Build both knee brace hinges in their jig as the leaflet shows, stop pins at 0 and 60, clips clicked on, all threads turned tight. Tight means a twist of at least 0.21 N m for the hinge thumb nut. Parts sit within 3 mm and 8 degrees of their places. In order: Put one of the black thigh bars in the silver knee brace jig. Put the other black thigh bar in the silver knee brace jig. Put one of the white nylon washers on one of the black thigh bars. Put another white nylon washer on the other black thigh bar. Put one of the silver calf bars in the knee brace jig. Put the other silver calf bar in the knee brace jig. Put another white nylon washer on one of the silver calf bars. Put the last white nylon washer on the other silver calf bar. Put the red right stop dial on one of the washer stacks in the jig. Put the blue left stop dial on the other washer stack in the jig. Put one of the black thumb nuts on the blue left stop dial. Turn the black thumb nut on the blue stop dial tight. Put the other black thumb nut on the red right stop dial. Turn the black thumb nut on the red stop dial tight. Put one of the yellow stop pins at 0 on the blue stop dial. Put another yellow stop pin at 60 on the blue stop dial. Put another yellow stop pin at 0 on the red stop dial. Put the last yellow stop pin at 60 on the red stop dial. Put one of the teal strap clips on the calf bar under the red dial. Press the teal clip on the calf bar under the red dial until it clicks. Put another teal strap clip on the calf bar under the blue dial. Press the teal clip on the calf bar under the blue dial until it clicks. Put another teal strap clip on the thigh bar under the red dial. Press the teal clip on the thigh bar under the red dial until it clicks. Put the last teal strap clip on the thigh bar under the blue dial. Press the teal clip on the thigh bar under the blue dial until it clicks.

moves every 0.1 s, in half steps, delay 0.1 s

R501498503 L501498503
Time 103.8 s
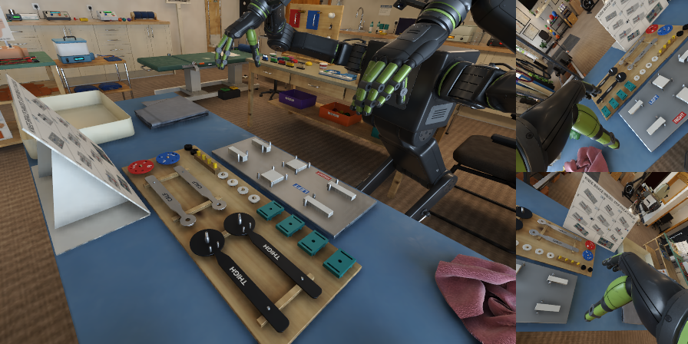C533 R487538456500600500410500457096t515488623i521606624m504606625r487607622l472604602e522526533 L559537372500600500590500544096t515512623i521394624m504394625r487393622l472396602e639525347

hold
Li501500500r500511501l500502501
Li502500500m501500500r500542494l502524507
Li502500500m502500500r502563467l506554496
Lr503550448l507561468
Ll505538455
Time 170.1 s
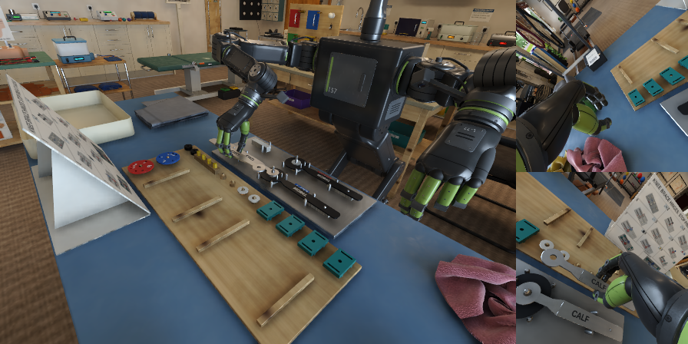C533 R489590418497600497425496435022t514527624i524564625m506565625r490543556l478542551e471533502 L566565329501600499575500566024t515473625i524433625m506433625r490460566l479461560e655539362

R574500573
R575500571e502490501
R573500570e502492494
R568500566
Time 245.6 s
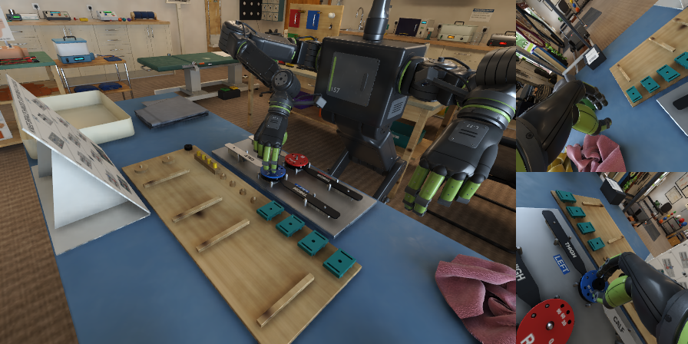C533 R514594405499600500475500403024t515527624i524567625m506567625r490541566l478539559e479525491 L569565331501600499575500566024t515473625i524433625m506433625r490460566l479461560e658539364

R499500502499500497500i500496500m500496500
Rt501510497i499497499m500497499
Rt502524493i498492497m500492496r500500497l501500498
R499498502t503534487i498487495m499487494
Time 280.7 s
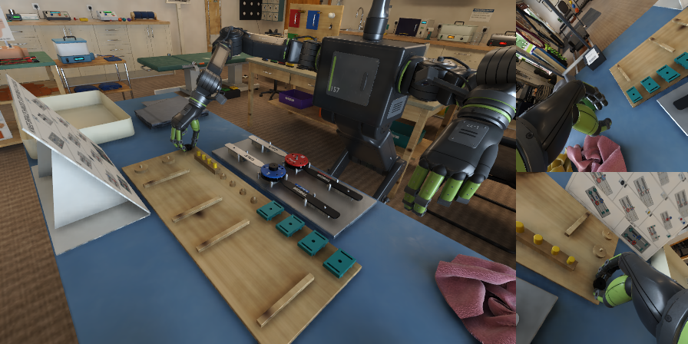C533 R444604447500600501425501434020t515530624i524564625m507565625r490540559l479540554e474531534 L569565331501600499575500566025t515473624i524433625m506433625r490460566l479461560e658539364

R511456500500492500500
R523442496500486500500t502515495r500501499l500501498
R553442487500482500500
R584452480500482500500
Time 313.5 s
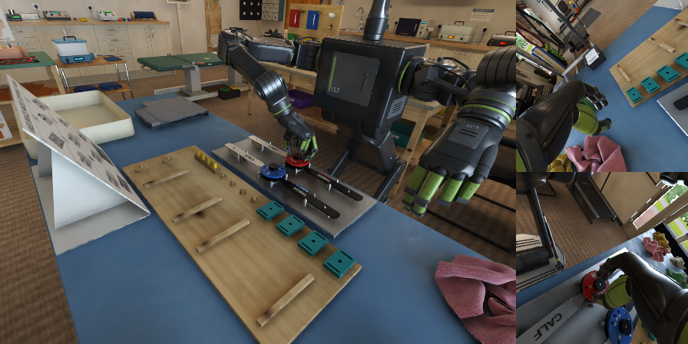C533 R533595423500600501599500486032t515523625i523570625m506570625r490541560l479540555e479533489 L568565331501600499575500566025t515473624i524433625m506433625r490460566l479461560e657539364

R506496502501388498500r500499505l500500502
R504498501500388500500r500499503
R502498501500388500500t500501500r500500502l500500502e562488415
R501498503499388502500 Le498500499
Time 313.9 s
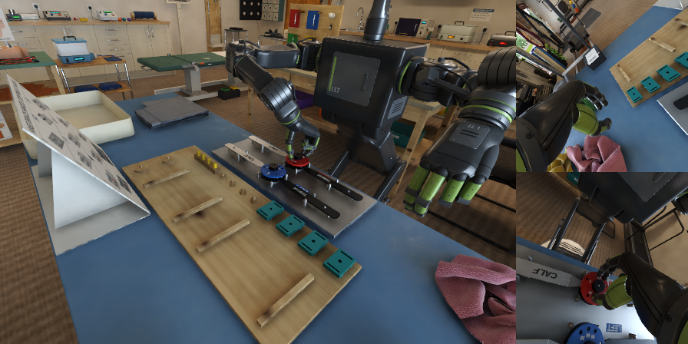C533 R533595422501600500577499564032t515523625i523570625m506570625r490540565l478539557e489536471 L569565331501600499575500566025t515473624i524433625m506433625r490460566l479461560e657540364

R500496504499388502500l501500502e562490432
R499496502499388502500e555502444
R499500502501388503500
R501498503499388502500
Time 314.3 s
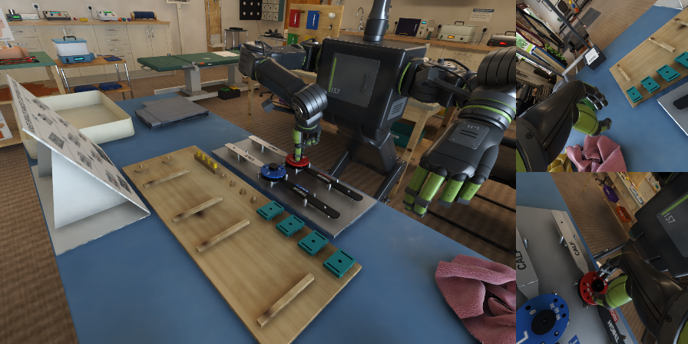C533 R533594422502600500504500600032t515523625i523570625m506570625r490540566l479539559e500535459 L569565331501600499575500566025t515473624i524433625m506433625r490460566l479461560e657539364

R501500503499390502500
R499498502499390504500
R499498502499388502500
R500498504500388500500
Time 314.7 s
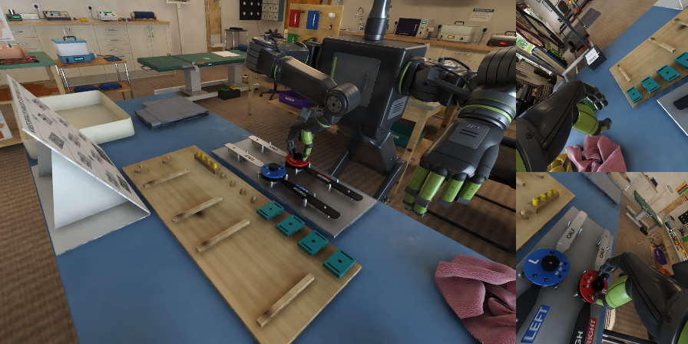C533 R533595422501600500428500570032t515523625i523570625m506570625r490540566l479539559e503530457 L569565331501600499575500566025t515473624i524433625m506433625r490460566l479461560e657539364

R499498504500390500500e485478516
R499498502500390500500e473492524
R499498502500390500500e472472532
R499498502500390500500e469448544
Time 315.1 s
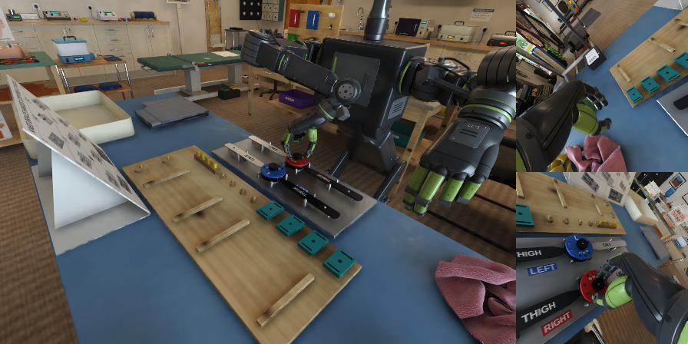C533 R533595422501600501400501494032t515523625i523570625m506570625r490540566l479539559e498525463 L569565331501600499575500566025t515473624i524433625m506433625r490460566l479461560e657539364

R499498502500390500500
R499498502500390500500
R499498502501390498500t500502500i500499500m500499500
R497500503501390498500t500506500i500495500m500495500e442490595
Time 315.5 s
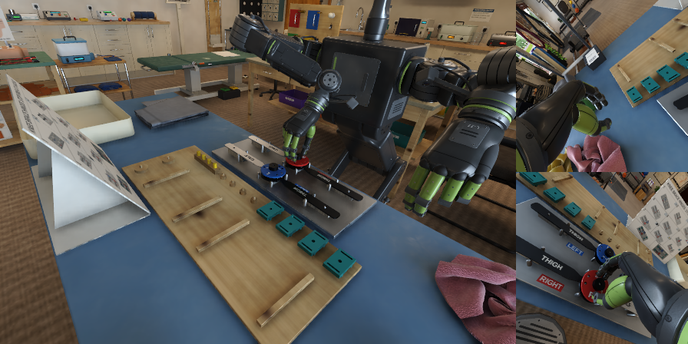C533 R534595422500600501438501422031t515524625i523570625m506570625r490540566l479539559e487519478 L569565331501600499575500566025t515473624i524433625m506433625r490460566l479461560e657539364

R497500503499390497500
R499498502498418499500t500505500i500495500m500495500
R498498499498464499500t500506498i500497499m500497499
R500498500t501518494i499491497m499493497r500500498l500500498
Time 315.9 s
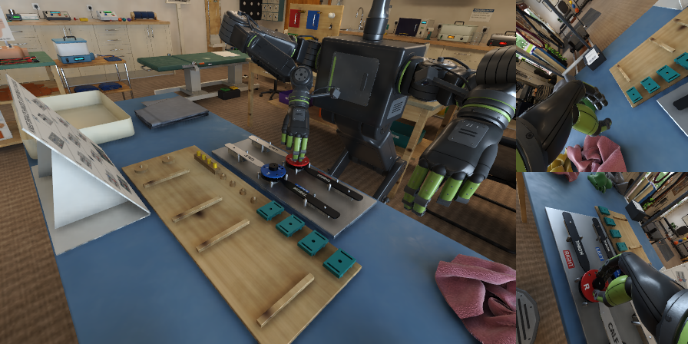C533 R533595422499600501491500400021t515529625i524566626m506565625r490540566l479539559e481518492 L569565331501600499575500566025t515473624i524433625m506433625r490460566l479461560e657539364

Rt503529488i498486495m499488494r500500497
Rt502525491i498488496m500491496l501500497
Rt503522492r500500497
R500498500498524499500t502520493i499489497m500493497r500500497l501501498
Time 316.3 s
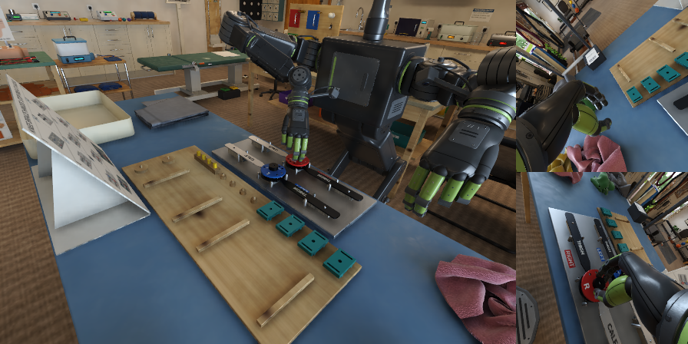C533 R533595422500600501490501400018t515531624i523565625m506563624r490540563l479540556e480518492 L569565331501600499575500566025t515473624i524433625m506433625r490460566l479461560e657539364

R502498501500564500500t502519493i499490497m500494497l500500498e524502445
R501498503500588500500r500500497l500500498
R499498502499596502500t505521493i498489497m499491497l500500498
R499498502499598502500t506523491i498488496m499489496r500501497l500501498
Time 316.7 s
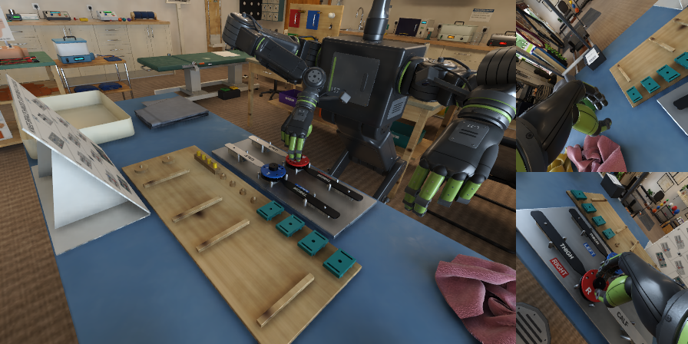C533 R534595422501600501439501421018t512531623i524565625m507564624r490540559l479540554e487519479 L569565331501600499575500566025t515473624i524433625m506433625r490460566l479461560e657539364

R499498502499598502500t507525491i498487496l500501498
R501496503499572502500i498488496r500501498
R500496504499534502500t508524491r500501498l500501499
R499498504t508523491l500501499
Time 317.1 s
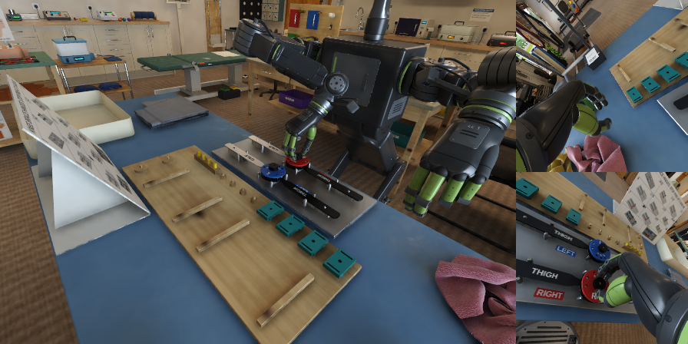C533 R534595422500600500408500460017t512532623i524565625m506564624r490541557l478541552e494522468 L569565331501600499575500566025t515473624i524433625m506433625r490460566l479461560e657539364

Rt508522492i498489496m499490496r500501499
Rt508521492m499491496r500502499
Ri498489497
Rt509520493
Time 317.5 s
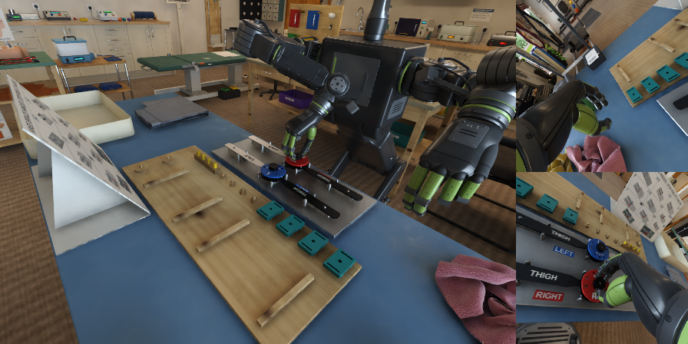C533 R533595422500600500408500460018t512532623i524565625m505564624r490543556l478542551e494522467 L569565331501600499575500566025t515473624i524433625m506433625r490460566l479461560e657539364

R497496501t509522492
hold
R497496501500502500500
hold
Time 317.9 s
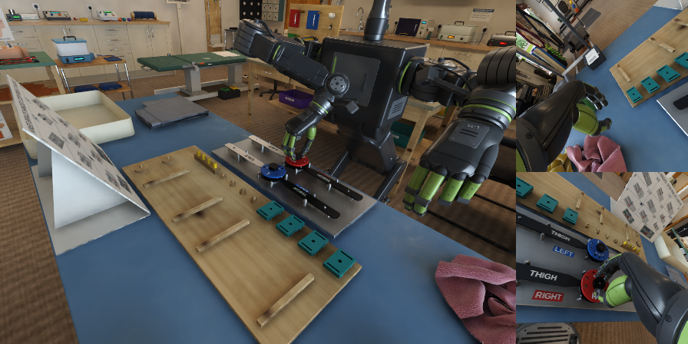C533 R533595422500600500408500461018t513532623i524565625m505564624r490543556l478542551e494522468 L569565331501600499575500566025t515473624i524433625m506433625r490460566l479461560e657539364

Rt508521493i497488496m500492497
Rt506515495i498492497m500494498
R499496502t501504499i500497499m500498499
R499494502500492500500t500499500i501501500m500501500 L500498506500502500500
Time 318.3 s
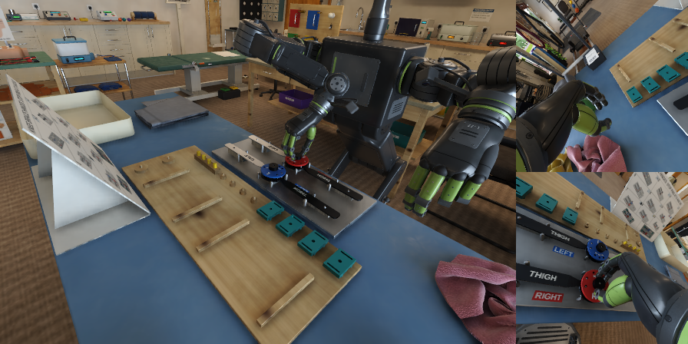C533 R533595422500600500408500461019t514531624i524565625m505564624r490543556l478542551e494522468 L569565331501600499575500566025t515473624i524433625m506433625r490460566l479461560e657539364

R499494502500460500500t500497500i500503500m500504500 L495502517502512505500
R499496502500430500500t500494500i500506500m500506500 L491508533504522510500
R499496504500416500500t501494500m500506500r500499502l500499501 L487516553504524510500
R499498504500412500500t501495500i500502500m501503501r500498506l501498505e455488575 L481524568504526510500
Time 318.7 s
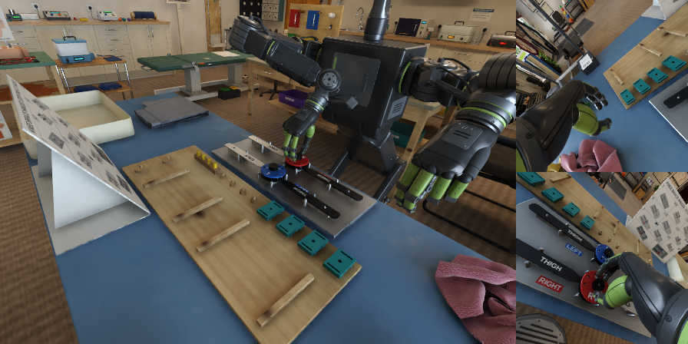C533 R533594422500600501433500426030t514525624i525571625m505570624r490543556l478542551e488519477 L567567337496600502583502556025t515473624i524433625m506433625r490460566l479461560e661540366

R501500503501412498500t501498500i499500500r500498504l500498504 L475532583506526511500
R501500503501412498500r500498506l501499506 L473536595506526511500
R501498503501410498500r500499505e472490569 L471538598506524511500
R499498504499418497500l501499504 L471540598506524511500
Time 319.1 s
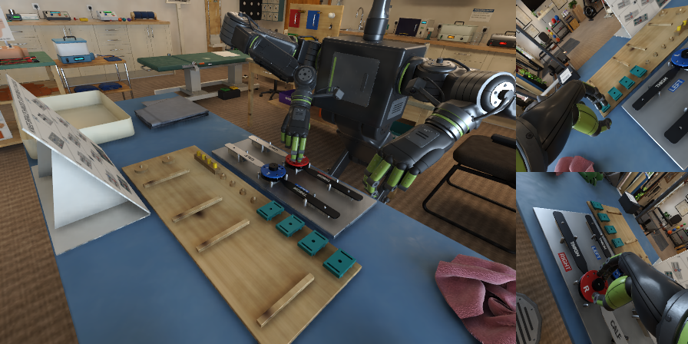C533 R533594422500600502493502400033t514522624i524571625m506571625r490540563l479539558e480518493 L561575357489599508592507539025t515473624i524433625m506433625r490460566l479461560e664541367

R499498502498452499500l500500502 L471538598506526511500
R501498503498484499500r500500501l500500501 L471538598506526511500
L471538598506526511500
L469538598506526511500
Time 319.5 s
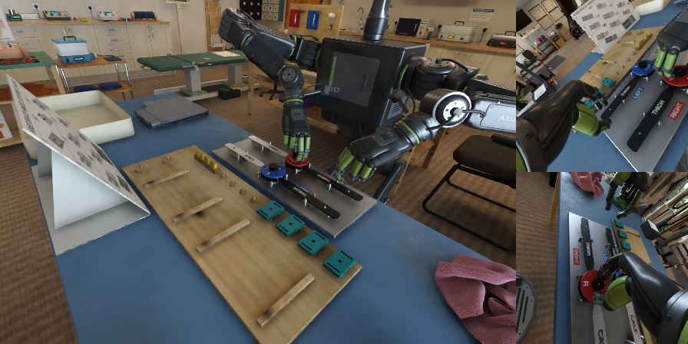C533 R533594422500600500515500401033t514522624i524571625m506571625r490540565l479539560e479516496 L554584378483597515597514521025t515473624i524433625m506433625r490460566l479461560e662543366

R499498502 L470538596506526511500
L474540587506524511500
L481538563506524511500
L488534540504522510500e487512495
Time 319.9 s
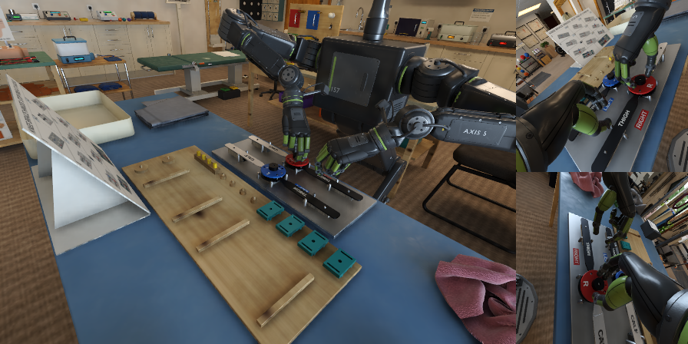C533 R533594422500600500515500401033t514522624i524571625m506571625r490540565l479539560e479516496 L549593396479595523598521503025t515473624i524433625m506433625r490460566l479461560e655549364

L494526519501514507500
L500516506
L501506503
hold
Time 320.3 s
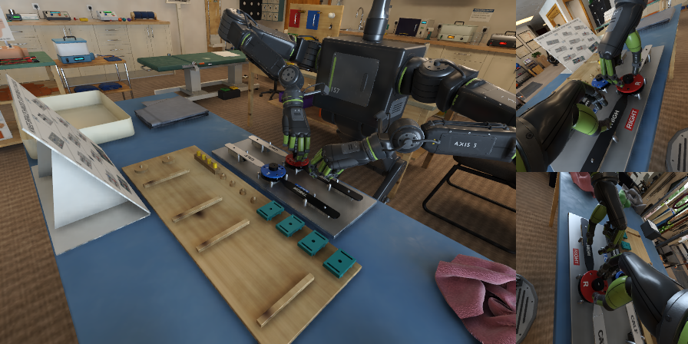C533 R533594422500600500515500401033t514523624i524571625m506571625r490540565l479539560e479516496 L548597398478594525597524497025t515473624i524433625m506433625r490460566l479461560e654550364

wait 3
L501502503
L501508503
L499510502
L499514502
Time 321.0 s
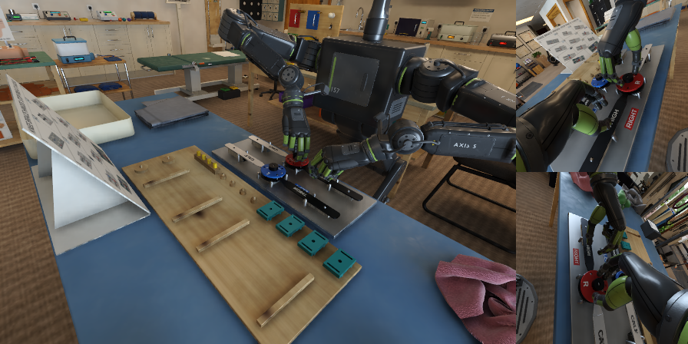C533 R533594422500600500515500401033t514522624i524571625m506571625r490540565l479539560e479516496 L548598398477594525597524497024t515473624i524433625m506433625r490460566l479461560e654550364

L499516504
L499518504
hold
Lt498504502
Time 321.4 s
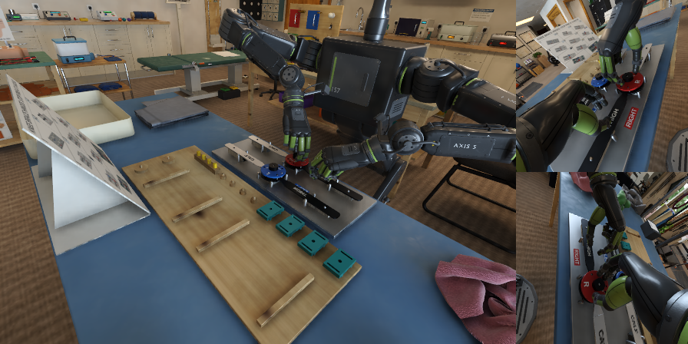C533 R533594422500600500515500401033t514523624i524571625m506571625r490540565l479539560e479517496 L548598398477594525597524497020t516469623i524433625m506433625r490460566l479461560e654551364

Lt498505502
Lt497506502
Rm500499500 Lt497508502
R498500499t501511500i500489500m500489500 L499518502
Rm500489500 Lt497509502
R498502499500514500500t500510500i500493500m500495500 L499520502t497510502
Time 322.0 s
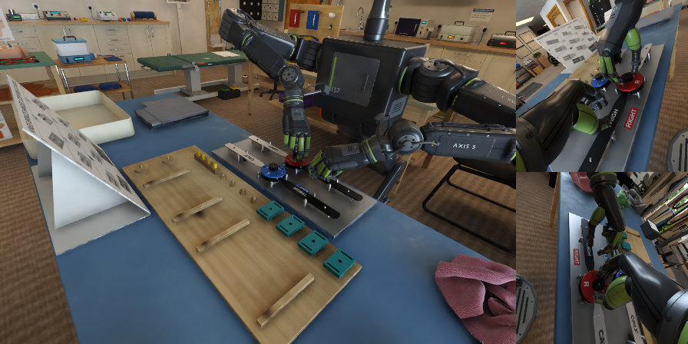C533 R533594422500600500515500401021t515528624i524564626m507564626r490540565l479539560e479517496 L548598398477594525597524497020t516468624i524433625m506433625r490460566l479461560e654551364

R497502501500536500500t500505499i499498499m500496498 Lt496511502
R499502502500552500500t502518494i498492497m499490495r500500498l500500498 Lt496512502
R497502501500562500500t505529488i498486495m499483492r500500497e516506455 Lt496513502
R497500501500564500500t506531486i498485494m499481491l501500497 Lt496514502
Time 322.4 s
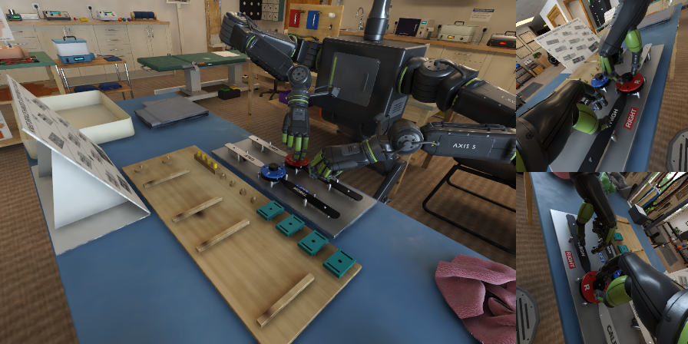C533 R534594422500600500480500402018t513530624i524563625m506565626r490540564l478539558e481519490 L548598399477594525597524497020t516469624i524433625m506433625r490460566l479461560e654551364

R497498501500558500500t507532486i497484494m499480491r500500497 Lt496514502
R498498499500550500500t508531487r500500497l501501498 Lt496515502
R497498501500546500500l501500498 Lt495516502
R499498502500542500500t510531487r500500497l500500498
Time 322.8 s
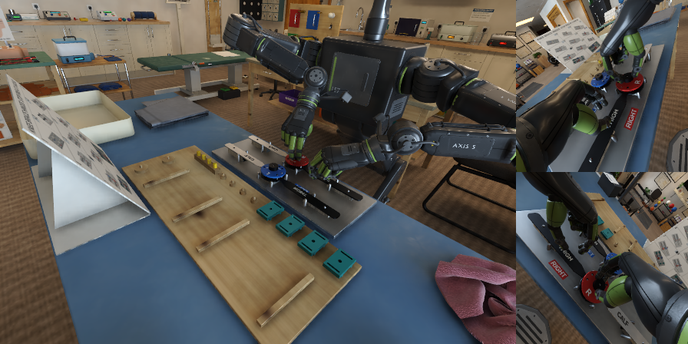C533 R534594422501600500444500417017t511531624i524562625m507565626r491540561l479540555e485520480 L548598399477594525597524497021t516469624i524433625m506433625r490460566l479461560e654551364

R499498502502540501500 Lt495517502
R499498502502540501500r499501497l500500498 L502520501501500498500
R499498502500540500500 Lt495517502
R499498502500540500500t510531486l500501498 Lt494518502
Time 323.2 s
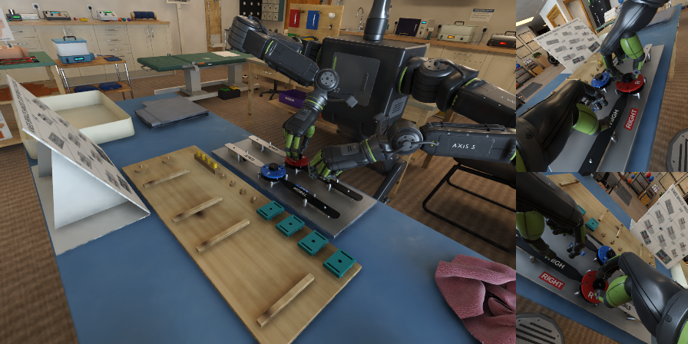C533 R534594422500600500422500437017t512531624i524562625m507564626r490541558l479540553e490520473 L548598399477594525597524497021t516470624i524433625m506433625r490460566l479461560e654551364

R499498502500540500500
R499498502500532500500t511531486r500501499 Lt494519502
R499498502500522500500
R499498502500516500500t512531487r500502499l500501499 Lt494520502
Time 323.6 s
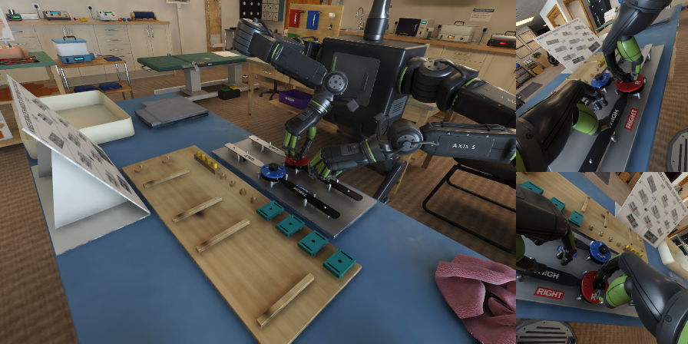C533 R534595422500600500410500457017t512531623i524562625m507565626r490542557l478541552e494522468 L548598399477594525597524497022t516470624i524433625m506433625r490460566l479461560e654551364

R499498502502514501500
R499498502502514501500 Lt493520502
R499498502500514500500
R499498502500510500500t513532486i497484494 Lt493520502
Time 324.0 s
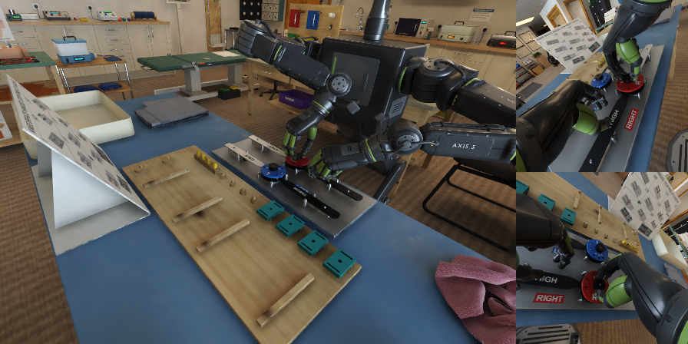C533 R534595422500600500406500466017t512531624i524562625m507565626r490543556l478541551e495522466 L548598399477594525597525497022t516471624i524433625m506433625r490460566l479461560e654551364

R499498502501506498500
Lt493521501
hold
Rt513530487
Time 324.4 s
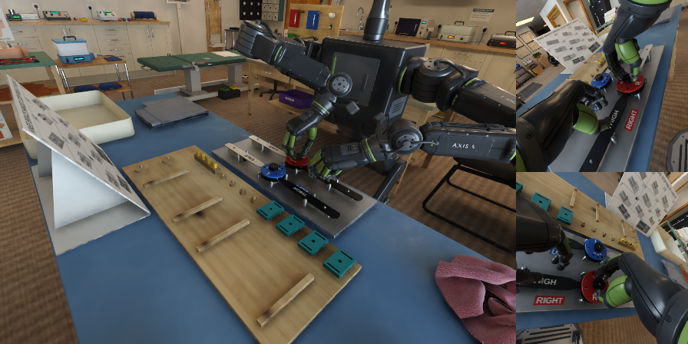C533 R533595422500600501405500468017t512531624i526562625m507564626r490543556l478542551e495523466 L548598399477594525597525497023t515471624i524433625m506433625r490460566l479461560e654551364

Rt507515496i497493498m499491497
R499496502t500499500i500501500m500501500
R499494502500478500500t500498500i500502500m500502500
R499496502500440500500t500496500i500504500m500504500
R497496501500416500500t501493500i500507500m500506499r500499502l500499501
R497498501500408500500t502493500i499506500r500499504l500499503 Lt493521501
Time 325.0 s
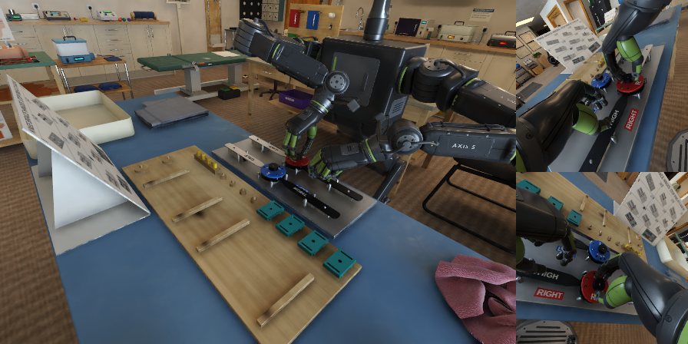C533 R534594422500600501419500442024t512527624i526566625m507568626r490543556l478541551e490520473 L548598399477594525597525497023t515471624i524433625m506433625r490460566l479461560e654551364

R498498499501408498500t502496500m500502499r500497505
R498500499501408498500i499501500r500499506l501499505e453496585 Lt493521501
R498500499499406497500t501501500i499500500r500500504
R497500501501406498500r500501503l500500503e477486568 Lt493521502
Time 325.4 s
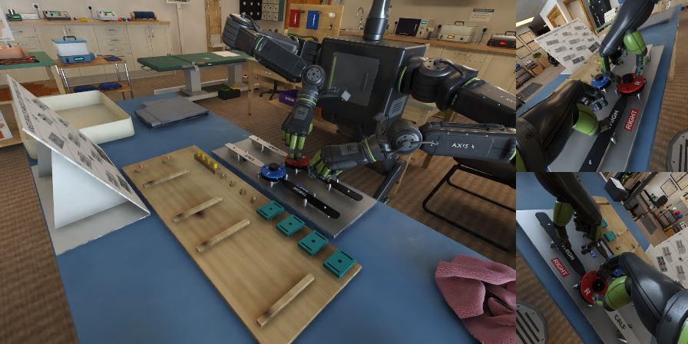C533 R534594422500600501475501403034t514522624i525571625m507572625r490540562l478540556e481519490 L548598399477594525597525497023t515472624i524433625m506433625r490460566l479461560e654551364

R498498499498432499500r500500502l500500502
R499496497496470499500
Rr500499501 Lt494521501
Rr500499501l501500501 Lt494521501
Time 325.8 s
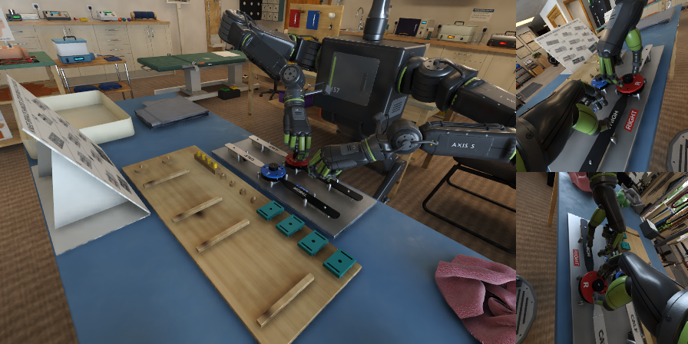C533 R534594422500600500514500401033t515523624i524570625m507572625r490541565l478540558e479517496 L548598399477594525597525497023t515472624i524433625m506433625r490460566l479461560e654551364

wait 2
R499500497l500499501
R499502497
hold
Lt494521501
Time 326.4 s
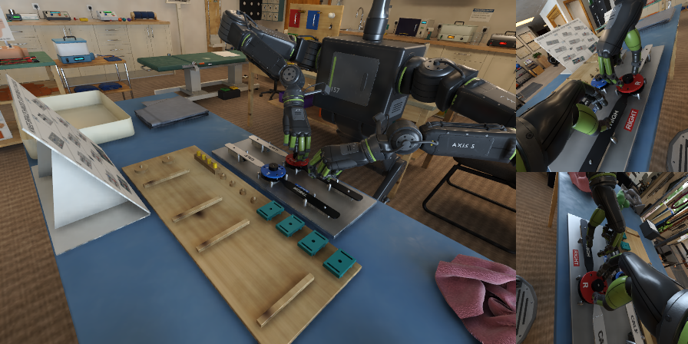C533 R533594422500600500514500401033t515523624i524570625m507572625r490540566l479539560e479518496 L548598399477594525597525497023t515472624i524433625m506433625r490460566l479461560e654551364

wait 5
R500500500 Lt495521502
Rt500504500i500495500m500495500
R501500503t500510500i500489500m500489500
Rt500510500m500489500
R500500500t501501500i499501500m499501500
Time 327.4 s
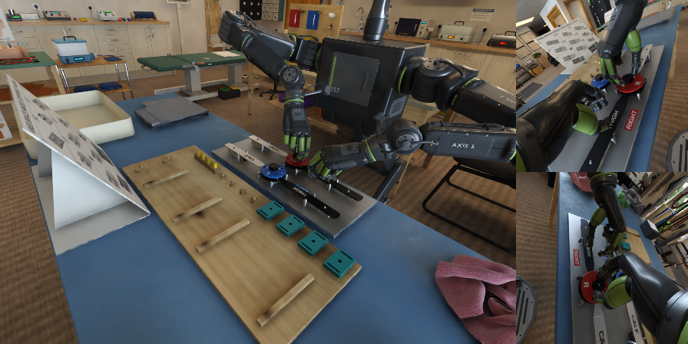C533 R534594422500600500514500401021t514527625i524563626m507564626r490540566l479539560e479518496 L547598399477594525597525497023t515472624i524433625m506433625r490460566l479461560e654551364

Rt502512496i498497498m499498497r500501498l500501498
Rt503525491i498491496m499492495r500500497l501500497
R498500499500502500500t504530488i498487495m500488494r500500497l501501497
R499498497500522500500m500489495r500500497l501501497
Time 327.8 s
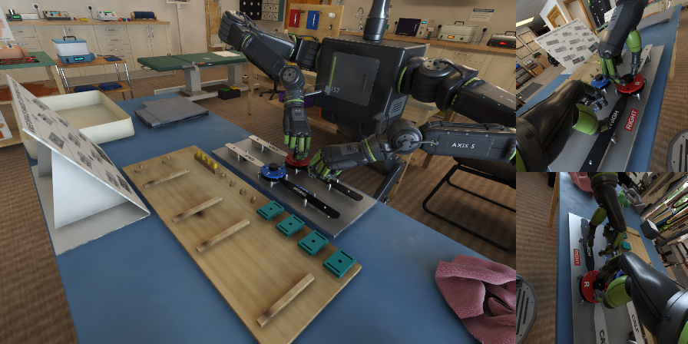C533 R534594423500600500513500401019t514530623i523564625m506564624r490540563l479539557e479518496 L547598399477594525597525497023t515472624i524433625m506433625r490460566l479461560e654551364

R501498498500544500500t504530488i498484495m499486495r500500497
R501498498500556500500r500500497l500500498
R499498497500562500500t506530488r500500497l500500498 Lt495521501
R498498499499562502500t508527490i498488496m500486494l500500498
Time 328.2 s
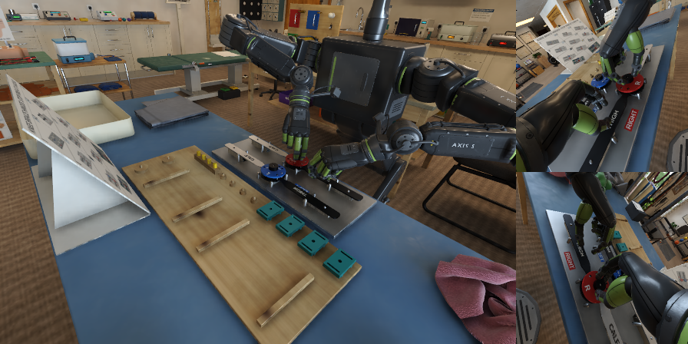C533 R534594422501600500476500403017t510530623i524561624m506565625r490540560l479540554e481521489 L548598399477594525597525497023t515471624i524433625m506433625r490460566l479461560e654551364

R496498500499558502500t510530488m500484493r500501497l500501498e527496448
R496498500502550501500t512529488m499483493l500501498
R495498502502542501500m498482492
R495498502500530500500t513529488r499501499l500501499
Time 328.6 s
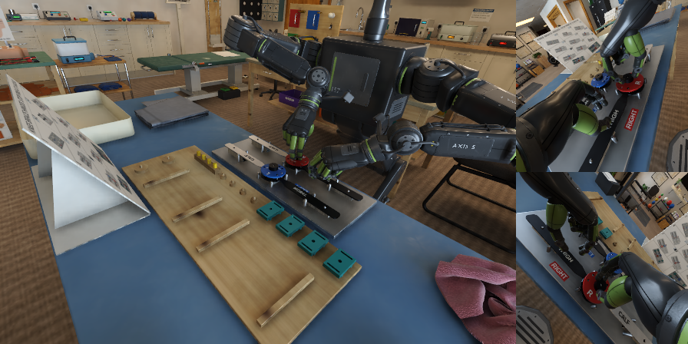C533 R534594422501600500443500418017t509531623i524559624m507566625r490541557l478541552e486520479 L548598399477594525597525497022t516471624i524433625m506433625r490460566l479461560e654551364

R495498502500520500500 Lt494522501
R497498503502516501500t514529488m498481492r500502499 Lt493522501
R497500501500496500500
Rt515529488 Lt493522502
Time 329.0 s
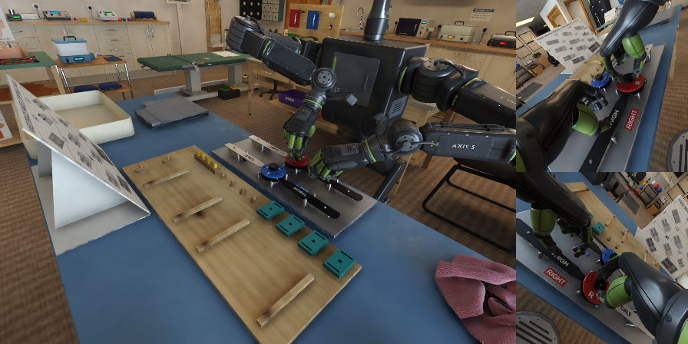C533 R534594422501600499437500422017t509531623i524559624m507566625r490543556l478542551e487521477 L548598399477594525597525497023t516471623i524433625m506433625r490460566l479461560e654551364

hold
hold
hold
R497498501500492500500t513528489i498491496m498484493 L504506500t494521502
R497498501500480500500t513525491i498493497m498485494 L504490500
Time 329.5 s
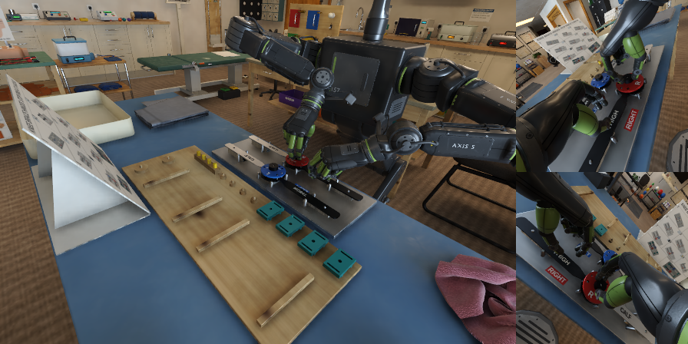C533 R534594422501600499440500420017t512531623i524560624m507566625r490543556l478542551e486521479 L548598399477594525597524497023t515472624i524433625m506433625r490460566l479461560e654551364

R497498501500474500500t513522492i498494498 L502482501
R499498502500476500500t511521493i498494498m499486495 L501480503t497510500
R499498502500480500500t509519493i499495498m499488495 L499478502t503491500
R499498502500486500500t507518494 L499480502t505483499
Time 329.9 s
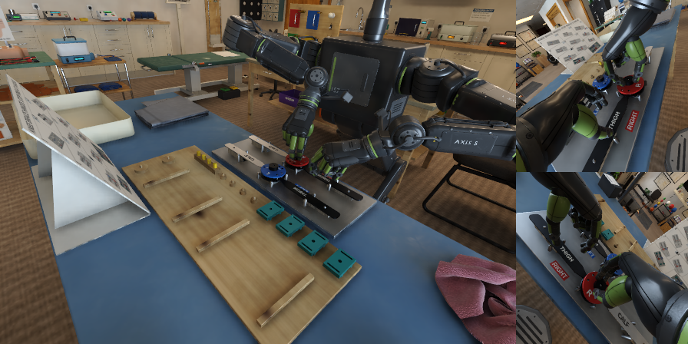C533 R534594422501600500455500411017t517530624i523561625m506565625r490543556l478542551e484520483 L548594398478594525597524497043t509491626i524433625m506433625r490460566l479461560e655549364

Rt505517494m499490495 Lt505484499
R499498502498498499500t504517495m499490496 Lt503490499
Rt504516495i499495498
Rt503516495i499495499m500491497
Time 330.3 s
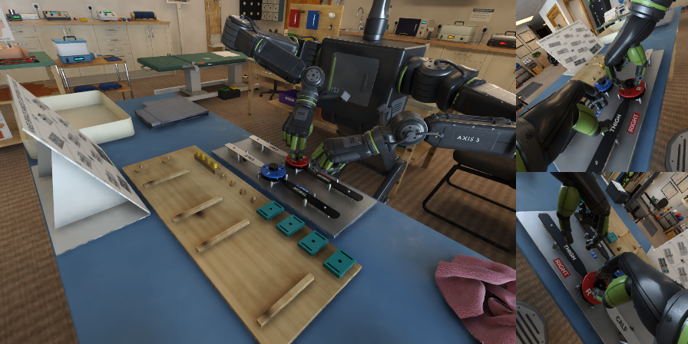C533 R534594422501600499460500408018t518530624i523561624m505564624r490543556l478542551e483520485 L548593398478594525597524497025t515474625i524433625m506433625r490460566l479461560e655549364

Ri499496499
hold
Rt502516495
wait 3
R499498504
R498498506t501515495
